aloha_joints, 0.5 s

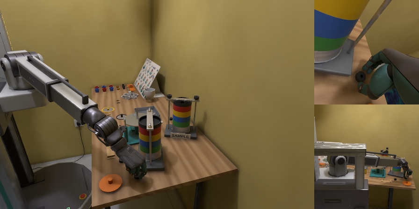R joints 66 77 209 14 -42 -23, 407 -686 810, 0 1 -100, 64 -77 -1, 32, tips 15 24 122, 24 71 123, 7 70 123, -7 29 66, -17 31 58. Torso joints 672. Base. Camera 204 -1240 1376, 43 80 -40, 88 -47 0
[1.146, 1.336, 0.209, 0.239, -0.728, -0.393, 0.34, 0.015, 0.024, 0.122, 0.024, 0.071, 0.123, 0.007, 0.070, 0.123, -0.007, 0.029, 0.066, -0.017, 0.031, 0.058, 0.672, 0.000, 0.000, 0.000]

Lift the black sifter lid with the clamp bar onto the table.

[1.172, 1.457, 0.175, 0.362, -0.907, -0.632, 0.39, 0.015, 0.022, 0.122, 0.024, 0.073, 0.122, 0.007, 0.074, 0.123, -0.009, 0.031, 0.076, -0.018, 0.032, 0.069, 0.672, 0.000, 0.000, 0.000]
